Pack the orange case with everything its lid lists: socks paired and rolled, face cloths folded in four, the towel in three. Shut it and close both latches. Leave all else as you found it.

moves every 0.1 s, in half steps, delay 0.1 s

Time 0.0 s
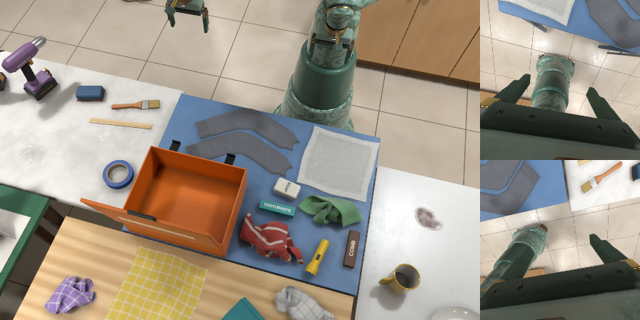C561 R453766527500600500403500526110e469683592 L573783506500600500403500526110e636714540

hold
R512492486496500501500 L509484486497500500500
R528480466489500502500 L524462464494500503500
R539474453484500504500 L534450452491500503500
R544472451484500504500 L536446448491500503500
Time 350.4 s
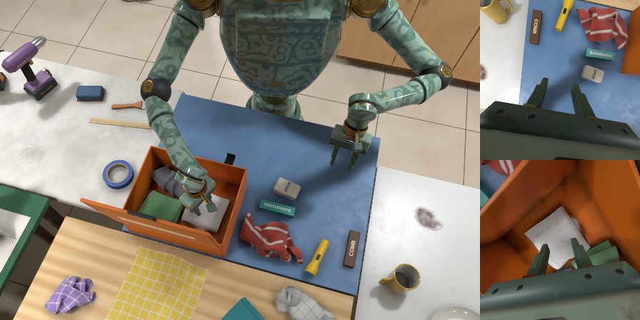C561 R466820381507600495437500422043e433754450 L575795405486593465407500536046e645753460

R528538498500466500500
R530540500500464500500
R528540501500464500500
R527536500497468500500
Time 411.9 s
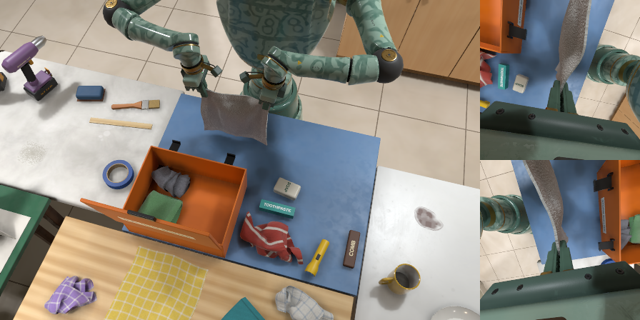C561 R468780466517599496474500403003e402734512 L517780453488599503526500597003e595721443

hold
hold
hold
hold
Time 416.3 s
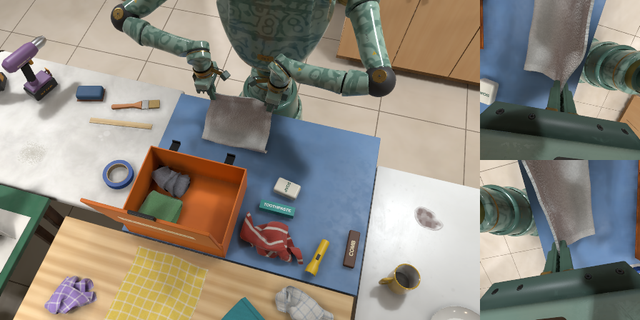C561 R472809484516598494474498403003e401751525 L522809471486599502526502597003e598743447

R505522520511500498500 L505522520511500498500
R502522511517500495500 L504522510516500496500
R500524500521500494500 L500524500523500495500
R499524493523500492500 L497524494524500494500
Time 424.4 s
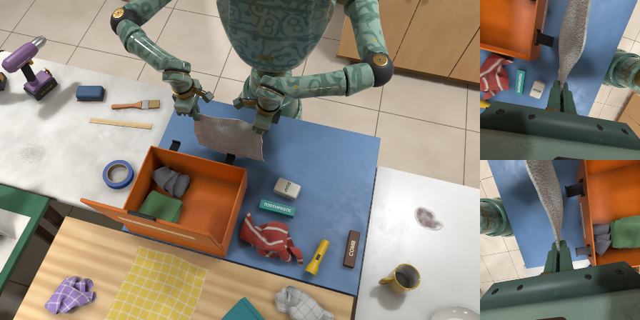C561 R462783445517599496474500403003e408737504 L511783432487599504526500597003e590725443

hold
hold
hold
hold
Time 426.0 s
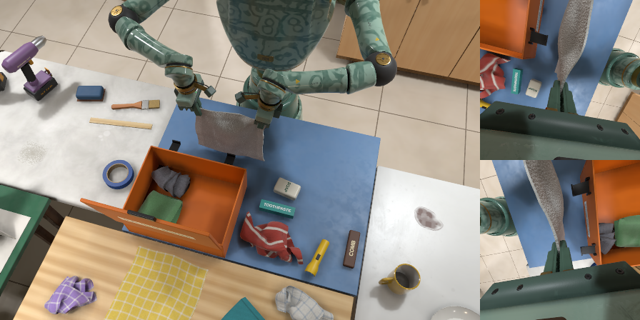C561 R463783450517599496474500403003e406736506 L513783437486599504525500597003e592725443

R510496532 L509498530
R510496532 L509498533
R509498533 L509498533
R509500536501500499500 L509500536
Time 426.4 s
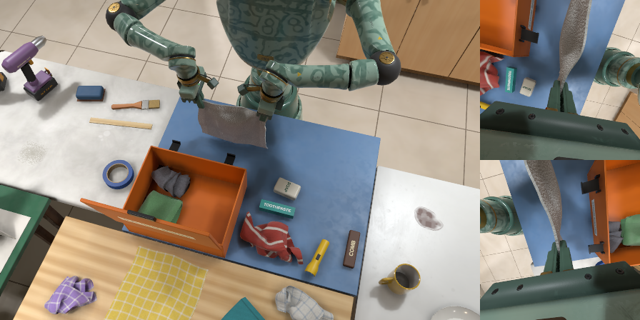C561 R465782457517599496474500403003e404736509 L515783444487599504525500597003e594724443

R510502537504500499500 L511502539504500499500
R510504540504500499500 L510502540
R510504540504500499500 L510502540504500499500
R510504540504500499500 L510504540504500499500
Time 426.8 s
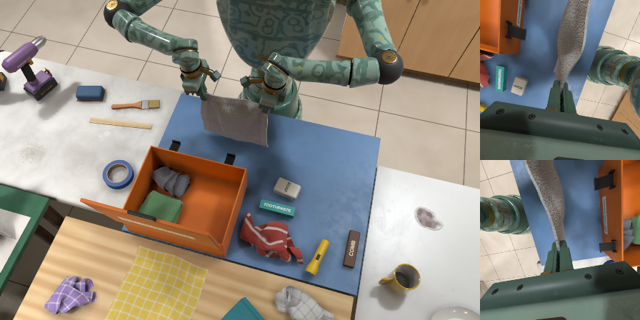C561 R467783466518598498474503403003e402735512 L517783452487599506525498597003e596723444

R510504537504500499500 L510506537504500499500
R508514523507500499500 L508516523507500499500
R501524504509500497500 L501524504509502497500
R499522490506500497500 L499522490507500499500
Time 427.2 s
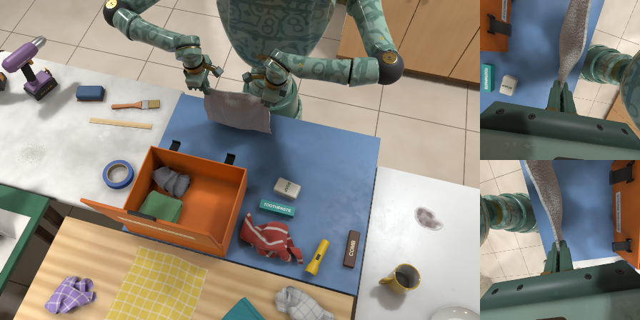C561 R469786472519598503474508404003e401736514 L519786459488599511525493596003e597724444

R496516484504500499500 L496516484504500499500
R495512483504500499500 L495512483504500499500
R495514483503500500500 L495512483
R494518479503500500500 L494518479503500500500
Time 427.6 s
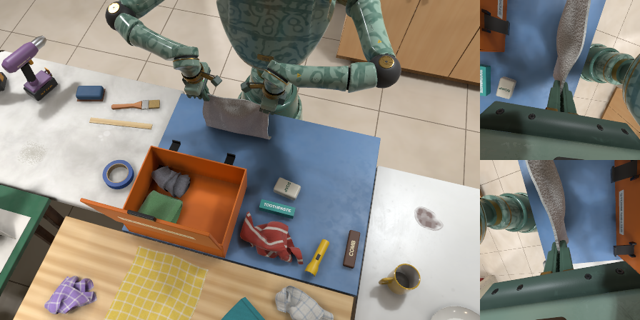C561 R468790468520598507474512404003e402738512 L518790455490598515525488596003e596727444

R494522476 L492522474
R494524473501500499500 L494524473501500499500
R492522474 L494522476
R494520479500500500500 L494522479
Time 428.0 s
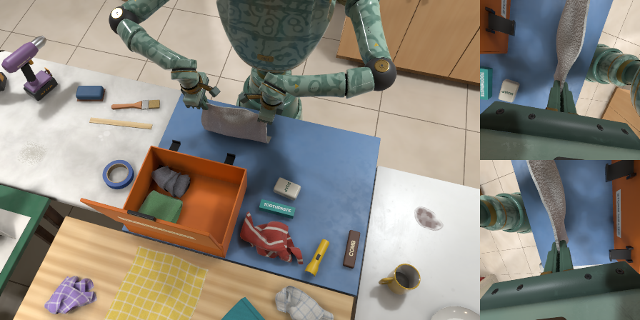C561 R467795463520598508475514404003e405741510 L516795449490598517525486596003e594731444

R495520480 L494520479
R495520480499500501500 L495518480499500501500
R495520480 L495520480
R495520480 L495520480499500501500
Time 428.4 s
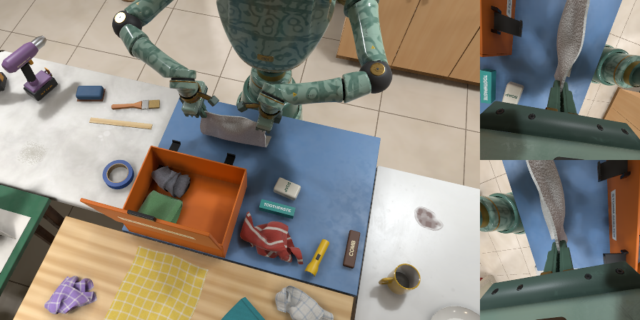C561 R465800458520598508475513404003e407744508 L515800445490598516526487596003e592734444

R495520480497500500500 L495520480
R494524479493500501500 L494524479496500501500
R492528477491500503500 L494528476491500503500
R494528476491500503500 L494528473489500502500
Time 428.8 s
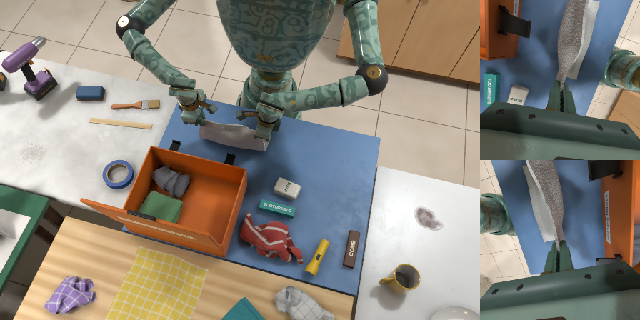C561 R464805453519598505475510404003e409747507 L514805440489598514526489596003e590737445

R494528473491500503500 L492528474489498502500
R495524477489500502500 L494524479489500502500
R495520483487500504500 L495522483487500504500
R495518486484500504500 L496518484486500505500
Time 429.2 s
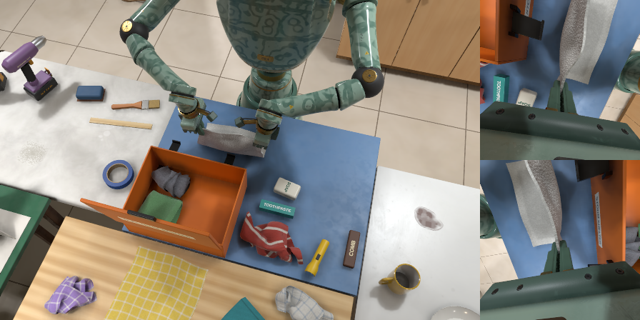C561 R463811447517598498475503403003e411750507 L512811434487599506526497597003e588741446

R496520487484500504500 L498518486486500505500
R499522493483502505500 L500522494481500504500
R501522501479502506500 L501522501477500505500
R501522507474500508500e492528538 L501522504476500506500
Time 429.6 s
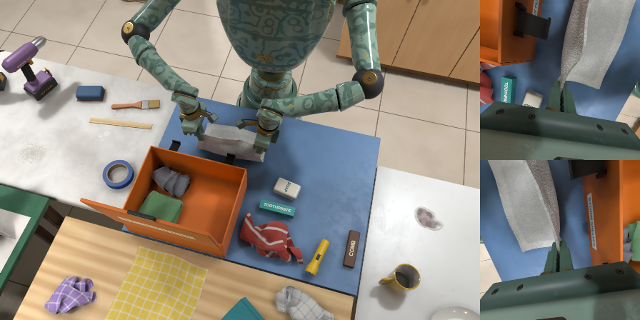C561 R462816445514598486474490404003e411754510 L512816432484599493526511596003e590744447

R503522509474500505500 L503522509476500506500
R504518513477500505500 L504518513479500506500
R505516517481500506500 L502516517481500506500
R506516519483500505500 L505516520483500505500
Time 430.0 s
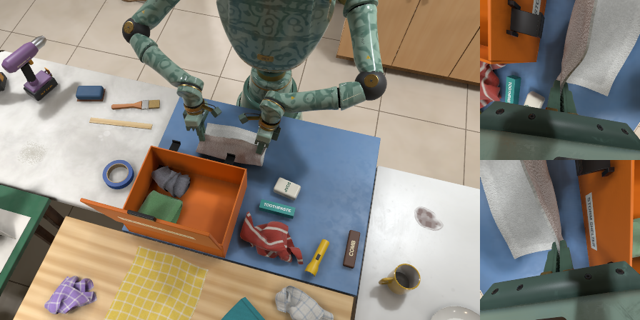C561 R463820447510595469475472407003e409759517 L512821434480595477525528593003e593748449

R505516520484500504500 L508516520484500504500
R505514520484500504500 L506514519484500504500
R505514520484500504500 L505514517484500504500
L502508511490500504500
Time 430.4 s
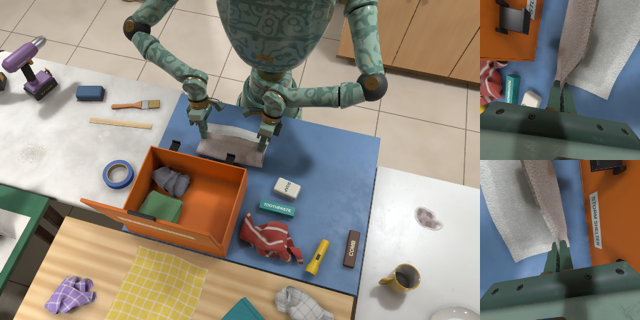C561 R464824452507590458476460411003e408762524 L513824438477591466524539589003e595753451

R503502503496500501500
hold
L500500500
hold
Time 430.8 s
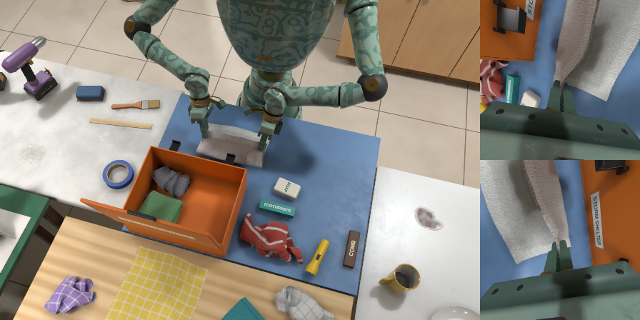C561 R464825453506589455477458413003e408764526 L513825439475590463523542588003e596755452

hold
hold
R497500500
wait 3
R501504507496500501500 L503506509496500501500
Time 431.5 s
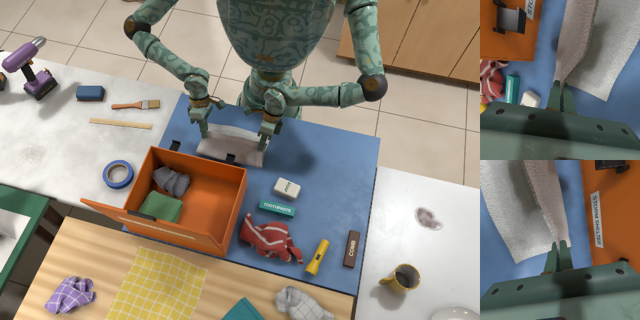C561 R464825453506589455477458413003e408764526 L513825439475590463523542588003e596755452

R502510511493500501500 L504512516491500503500
R502512514491500503500 L504512519490500501500
R501512516490500504500 L504512519490500501500
R501512516490500504500 L504512519491500503500
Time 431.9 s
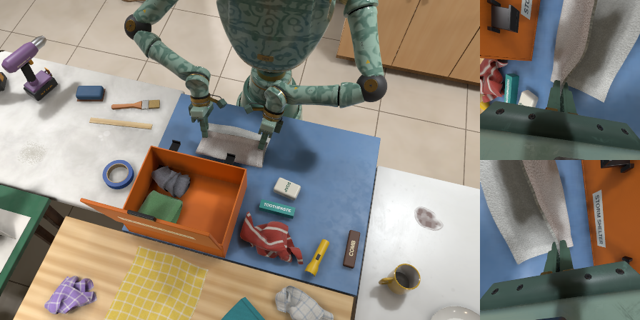C561 R464827454505587452477454414003e408765529 L514827442475588459523546586003e597758454

R502512514491500503500 L501512518490500504500
R502512514491500503500 L504512519490500504500
R502512514490500501500 L504512519491500503500
R504514519490500501500 L504514519491500503500
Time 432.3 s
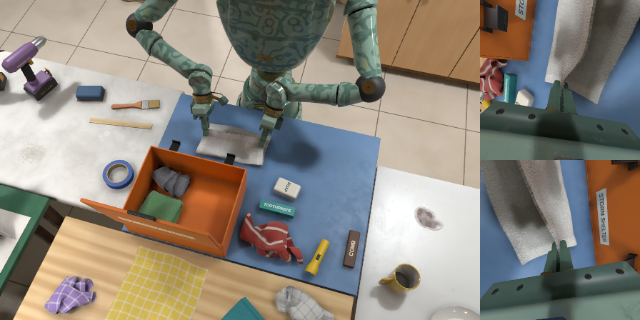C561 R464830458503584446478448418003e409767533 L515830446473584453522553582003e597762457

R506516521491500503500 L503516521491500503500
R506516521491500503500 L506516521491498503500
R506514519493500501500 L506516521493500501500
R505516520493500501500 L505516520493500501500
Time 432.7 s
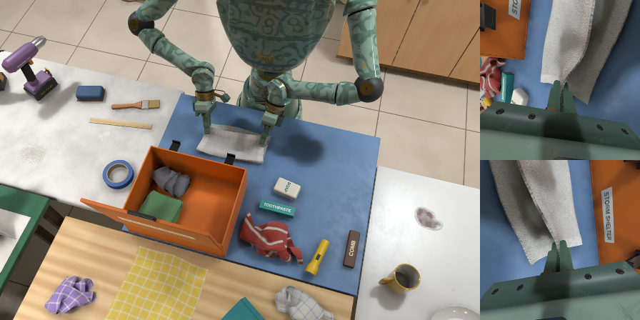C561 R465833462502580441479442421003e409770538 L515833450472581448521558579003e598767460

R505516520494500503500 L506516519493500501500
R504508513494500503500 L504508513
L501502504
L500500500499500501500
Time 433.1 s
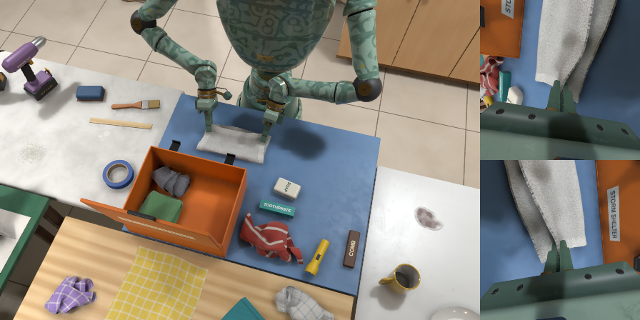C561 R466836466501578437480439424003e410772541 L516836454471578445521561576003e598770463

hold
hold
R500498500500500500511 L501498501500500500511
R499496501500500500515 L501496501501500499515e497494494
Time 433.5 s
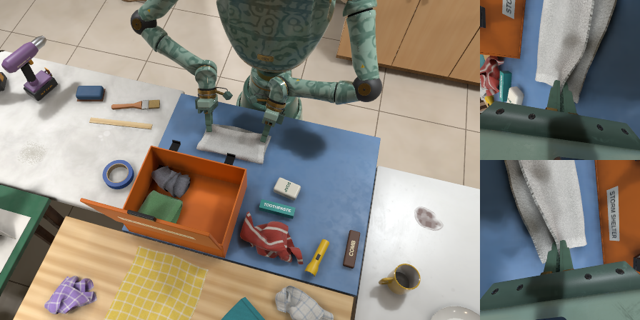C561 R466836466501578437480438424003e410772541 L516836454470578445520562576003e598770463

R501490507503500500500 L503490506e499492493
R504484513506500497519 L504484513504500499504
R504482516506500497500 L504482516507500499500
R504482516507500499503 L504482516507500499503
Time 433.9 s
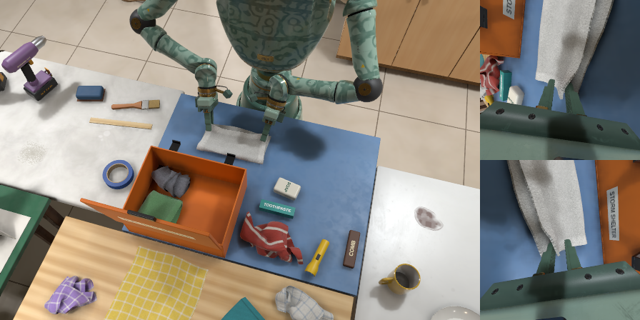C561 R467834467502579439479440422022e409771542 L517835456471579446521560577022e598769462

R504480513511500498500 L504480513510500496500
R503478509514500498500 L503478509514500495500
R503478509516500496500 L501478510516500496500
R504478510516500496505 L502478511516500496505
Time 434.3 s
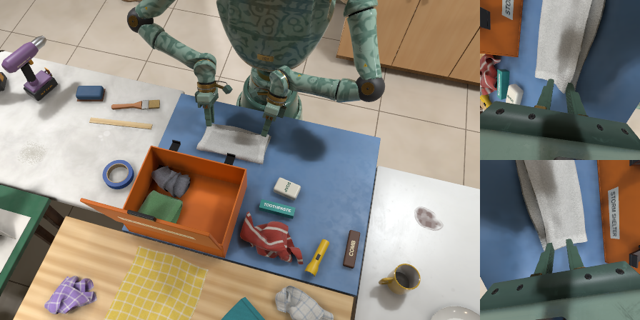C561 R467830470503584445478447418025e408769541 L518830459473584453522553582025e599767461

R502478511516500496500 L504478510517500495500
R503478509517502495503 L503478509517498495500
R501482501517512492500 L506476497518492499500
R500484494519522491504 L510478488521486502504
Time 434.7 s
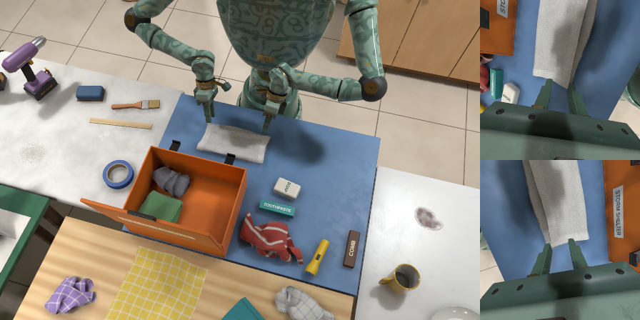C561 R468825472506590456476459412033e406766538 L518825461476590464523541588030e599764458

R502486493520526492500 L512478483521484502500
R500488492520526492503 L512478483523484501500
R499488493520526489500 L512478483523484501500
R499486493520528489503 L512478483521482502504
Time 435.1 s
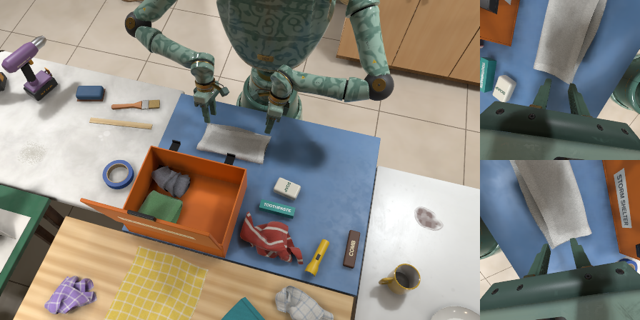C561 R468822471505595469457474413040e408766532 L521820457478595477512526596034e603758456

R500486492520528492500 L512478483521482502500
R500486492520526492503 L512478483523484501500
R503486492519526491500 L511476482523484501500
R500486492519524491500 L510478485520484501500
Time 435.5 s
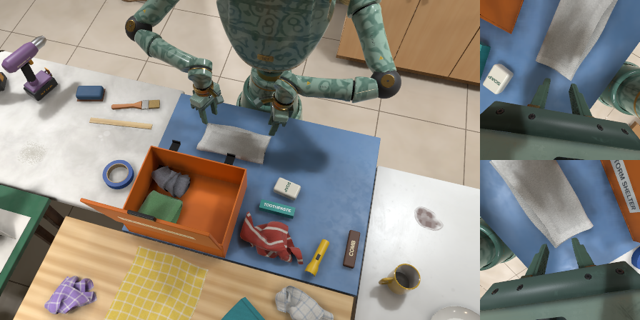C561 R468819469507598483439491422046e409765526 L523816454479597490499510600038e607753454

R499492496512516495500 L506486492511490500500
L501494499504498502503
R501500501
L499500501500500500500
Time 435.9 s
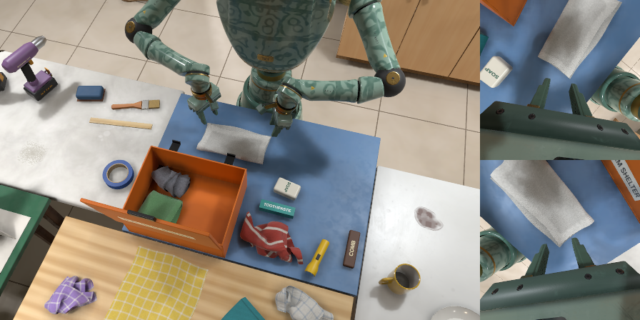C561 R468818468510599490429500430046e410763523 L525812451479598498491500600041e608751453

L500500500
hold
hold
R522500491501516501503 L526488484499484501500
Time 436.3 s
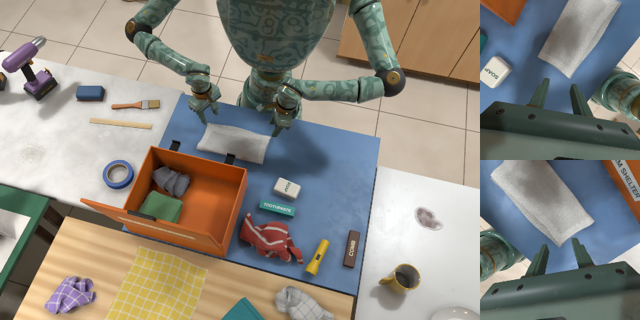C561 R468818468510599490429500429046e410764523 L525812451479598499491500600041e608751453

R542502480501532501504 L552474468498468504503
R553502475501536501500 L562470461498462507500
R552504476501536501500 L561470463497462506503
R550504478500538500500 L558468463497462506500
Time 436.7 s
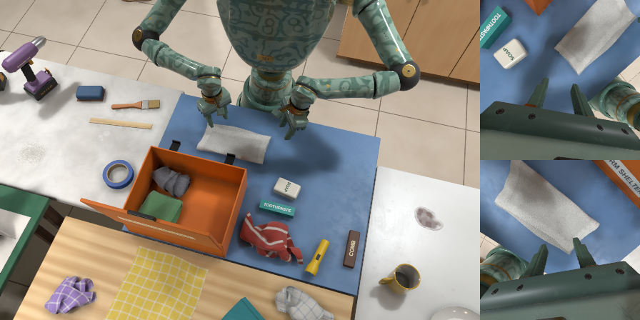C561 R477818463507599490415500447050e416766516 L536807445477597492468500595045e618747456

R550504478500538500500 L557470464498464504500
R549508476501536501500 L549476468498468504500
R549514479501532501503 L539484472497472506500
R547518481500532500500 L533486474496474504500
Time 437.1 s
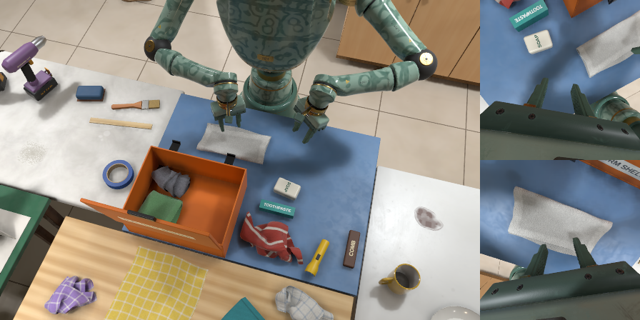C561 R488820458503599489404500473051e426769507 L547801437476596484444500583045e630741461

R547518481500532500500 L535484476496476504500
R547518481500532500500 L535484476496476504500
R549518479500532500500 L535486476496474504500
R549518479500532500500 L533486474496474504500
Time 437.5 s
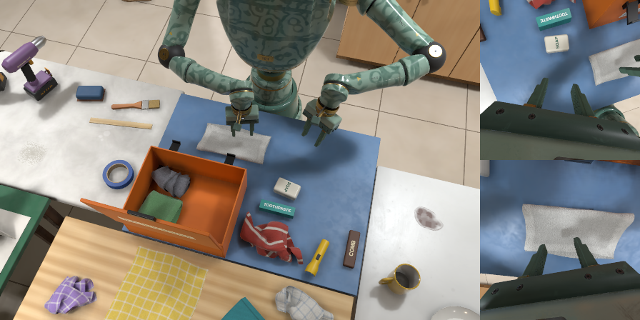C561 R499825453500599489400500498053e438772502 L555798431477594476429500571045e636739465

R547522481500532500500 L533486474497476503500
R543542482500528500500 L529486478497478503500
R539558486499522499500 L519488482497482503500
R523548492499512499500 L510492490499490501500
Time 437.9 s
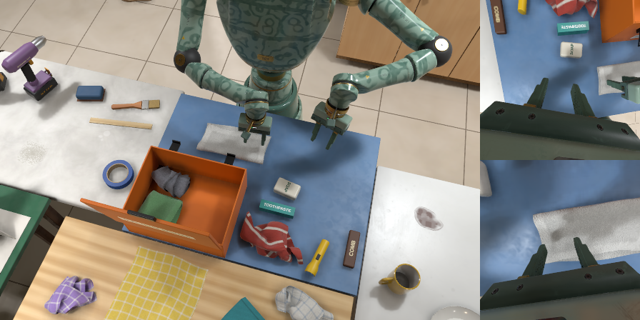C561 R509833449497600491402499521053e452774498 L562795426479593470418500557045e640736469

R506528497 L503496497
R499518501
R499516501
R499510501500500500497
